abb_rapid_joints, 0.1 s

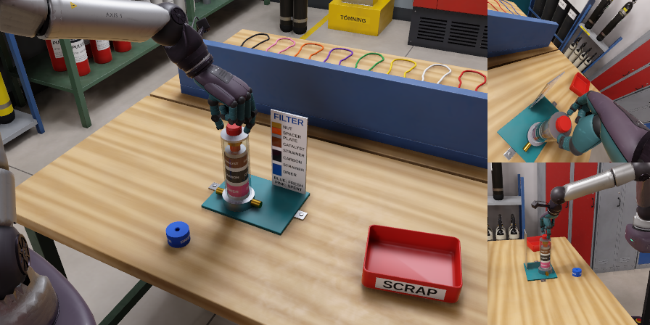R joints -56 52 -56 82 7 56 78, 600 108 210, -1 2 -100, 42 -91 -2, 26, tips 15 18 124, 15 75 125, 6 43 74, -10 41 66, -21 39 59. Torso joints 711. Base. Camera -23 -532 762, 58 57 -59, 68 -73 -5
MoveAbsJ [-56.2,52.4,-56.4,81.7,7.1,56.3,77.6], vmax, fine, tool0;
g_MoveTo 25.9;
Set_thumb [15.1,18.4,124.3];
Set_index [14.8,75.1,125.2];
Set_middle [6.0,43.4,74.3];
Set_ring [-10.3,40.8,65.6];
Set_little [-21.3,39.4,59.4];
Set_torso [711.5];
Set_base [0.0,0.0,0.0];

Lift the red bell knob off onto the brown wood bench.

MoveAbsJ [-46.7,64.4,-59.0,58.7,16.7,91.9,108.7], vmax, fine, tool0;
g_MoveTo 26.1;
Set_thumb [15.3,17.6,124.2];
Set_index [14.7,74.7,125.1];
Set_middle [6.0,43.6,74.5];
Set_ring [-10.3,40.7,64.7];
Set_little [-21.6,39.5,58.8];
